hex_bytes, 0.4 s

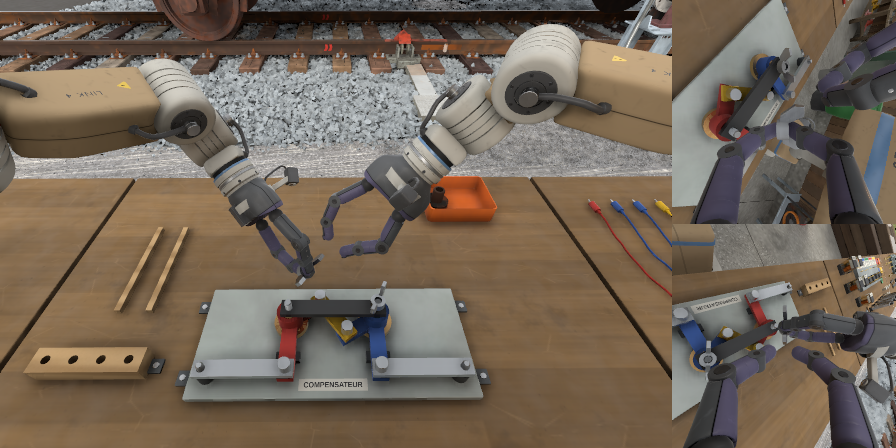R 5 345 309, -67 72 -18, -71 -55 44, 18, tips 0 -17 146, 0 17 146. L -48 386 290, 57 67 -47, 51 -74 -43, 2, tips 0 9 144, 0 -10 144. Base. Head 0 45. Camera 541, 0 71 70, 100 0 0

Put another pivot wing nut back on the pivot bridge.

800800800800800800DBF8008008008008008007EB7EA80A800800800FFF800800800800800800800800800800800
